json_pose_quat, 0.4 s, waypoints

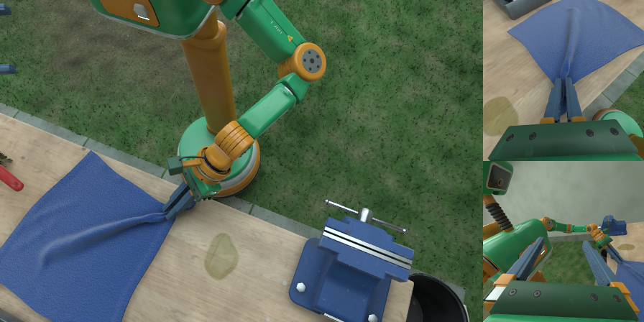R 333 -62 1186, -47 88 -7, 82 41 -40, 80. L 438 204 897, 60 -45 -67, -61 -80 -1, 8. Camera 512 440 1545, -33 -20 -92, -39 92 -6
{"right": {"position": [0.333, -0.062, 1.186], "rotation": [0.645, -0.496, -0.536, -0.223], "gripper": 0.080}, "left": {"position": [0.438, 0.204, 0.897], "rotation": [0.126, 0.865, -0.293, 0.387], "gripper": 0.008}}

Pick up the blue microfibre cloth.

{"right": {"position": [0.334, -0.059, 1.186], "rotation": [0.645, -0.497, -0.536, -0.223]}, "left": {"position": [0.466, 0.292, 0.897], "rotation": [0.080, 0.893, -0.192, 0.400], "gripper": 0.006}}
